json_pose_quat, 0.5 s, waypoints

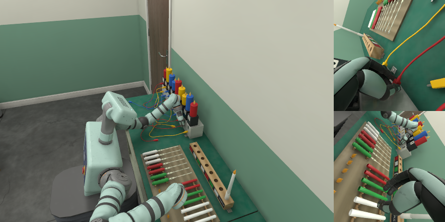R 378 -333 177, 18 -9 -98, 43 90 0, 21, tips 13 22 104, 20 56 105, 6 56 105. L 635 281 48, 29 -3 -96, 10 100 0, 5, tips 18 -31 104, 21 -49 106, 5 -47 104. Base. Camera 149 -817 1076, 25 76 -60, 95 -31 0
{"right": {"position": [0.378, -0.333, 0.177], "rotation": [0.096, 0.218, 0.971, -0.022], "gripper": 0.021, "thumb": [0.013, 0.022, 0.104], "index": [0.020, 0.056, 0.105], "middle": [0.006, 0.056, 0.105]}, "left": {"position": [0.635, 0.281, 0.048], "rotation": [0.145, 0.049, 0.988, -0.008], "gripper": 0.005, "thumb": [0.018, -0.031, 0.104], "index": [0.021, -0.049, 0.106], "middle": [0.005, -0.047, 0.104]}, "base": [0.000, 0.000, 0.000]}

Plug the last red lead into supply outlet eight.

{"right": {"position": [0.380, -0.333, 0.176], "rotation": [0.095, 0.218, 0.971, -0.022], "index": [0.020, 0.057, 0.105]}, "left": {"position": [0.632, 0.281, 0.047], "rotation": [0.146, 0.047, 0.988, -0.008], "gripper": 0.000, "thumb": [0.020, -0.069, 0.078], "index": [0.015, -0.024, 0.094], "middle": [0.004, -0.027, 0.092]}, "base": [0.001, 0.000, -0.001]}
